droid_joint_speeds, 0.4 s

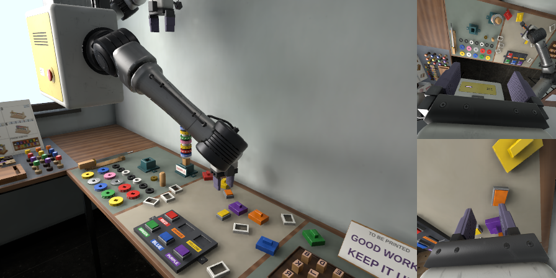R joints 23 55 -58 105 50 -74 -29, 384 -322 65, 0 0 -100, 96 -27 0, 46. L joints 120 18 -78 109 124 -99 97, 340 0 638, 0 0 -100, 0 -100 0, 94. Torso joints 439. Base. Camera -303 -949 583, 65 68 -34, 73 -69 2

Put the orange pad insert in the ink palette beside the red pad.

[0.03, -0.18, 0.10, -0.29, 0.00, -0.02, 0.37, 0.51, 0.00, 0.00, 0.00, 0.00, 0.00, 0.00, 0.00, 0.00, 0.000, 0.000, 0.000, 0.000]
